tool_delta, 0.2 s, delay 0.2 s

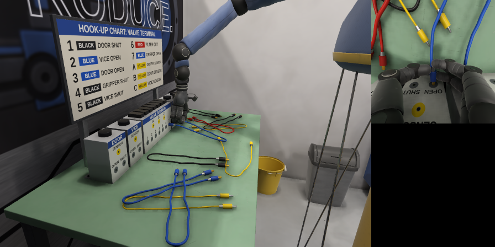R -25 404 1156, -3 100 2, -42 1 -91, 4, tips 0 -15 159, 15 6 159, -15 16 160. Base. Camera 1287, 0 33 94, 100 0 0

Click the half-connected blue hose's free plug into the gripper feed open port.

R493500500500500500496t500518488i500487492m500483492 B500500500
